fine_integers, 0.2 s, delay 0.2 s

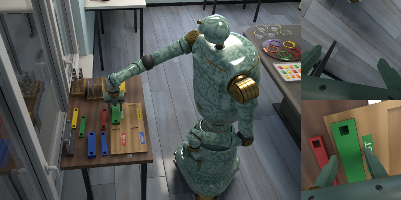R 617 -171 825, 0 0 -100, -97 26 0, 52. L 318 234 685, 0 0 -100, -18 98 0, 110. Base. Camera 917 1064 2029, -29 -69 -67, -93 37 2
61653,-17144,82489,-19103,24903,-3,5218,31751,23357,68509,-2814,31276,59,11000,0,0,0

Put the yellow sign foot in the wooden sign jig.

61664,-17173,83881,-19121,24907,9,5218,31742,23346,68515,-2813,31275,62,11000,0,0,0
